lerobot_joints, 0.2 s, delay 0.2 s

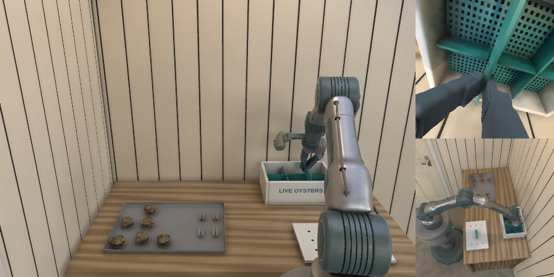R joints -12 51 73 8 33 -14, 782 179 110, 37 15 -92, -35 94 2, 3. Torso joints 216. Base. Camera -646 42 755, 87 35 -35, 37 -93 -2
{"j1.pos": -12.1, "j2.pos": 50.8, "j3.pos": 73.4, "j4.pos": 7.8, "j5.pos": 32.7, "j6.pos": -13.8, "grip.pos": 3, "t1.pos": 216.5, "forward.pos": 0.0, "left.pos": 0.0, "turn_left.pos": 0.0}

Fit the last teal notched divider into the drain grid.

{"j1.pos": -12.1, "j2.pos": 51.7, "j3.pos": 73.4, "j4.pos": 8.0, "j5.pos": 31.8, "j6.pos": -14.0, "grip.pos": 0, "t1.pos": 216.5, "forward.pos": 0.0, "left.pos": 0.0, "turn_left.pos": 0.0}
